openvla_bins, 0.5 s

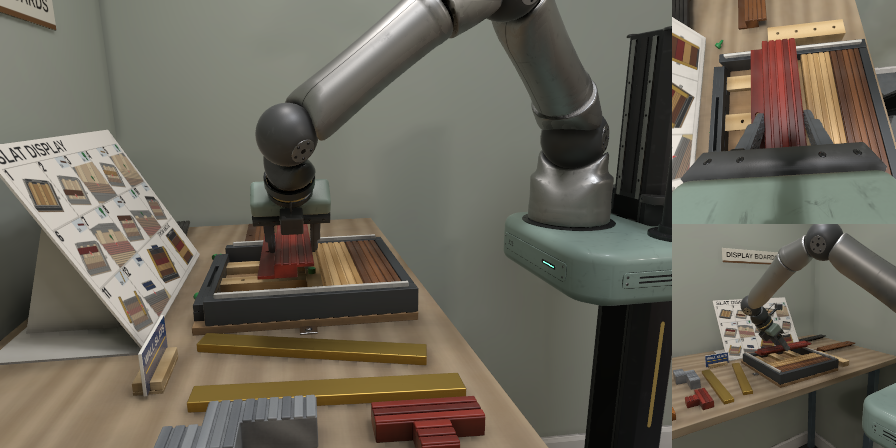R -68 30 790, -3 63 78, 100 -5 8, 55. Base. Camera 1150, -3 -97 -23

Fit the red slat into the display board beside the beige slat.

128 151 133 128 126 127 105 128 128 128
